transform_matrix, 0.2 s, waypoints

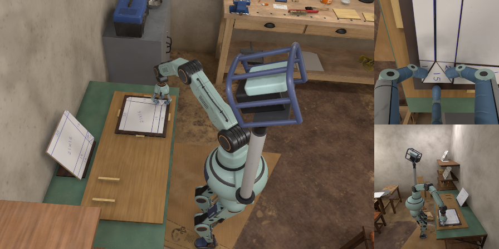R 369 -494 35, -1 2 -100, 85 -52 -2, 38, tips 0 -27 133, 24 13 133, -23 13 133. Base. Camera 239 896 1443, -2 -65 -76, -100 -4 6
matrix: 0.520 0.854 -0.009 0.369 0.854 -0.519 0.022 -0.494 0.014 -0.020 -1.000 0.035; gripper: 0.038; thumb: 0.000 -0.027 0.133; index: 0.024 0.013 0.133; middle: -0.023 0.013 0.133
base: 0.000 0.000 0.000

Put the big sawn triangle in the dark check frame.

matrix: 0.519 0.854 -0.009 0.369 0.854 -0.519 0.022 -0.494 0.014 -0.020 -1.000 0.041; gripper: 0.059; thumb: 0.000 -0.037 0.139; index: 0.033 0.019 0.140; middle: -0.033 0.018 0.139
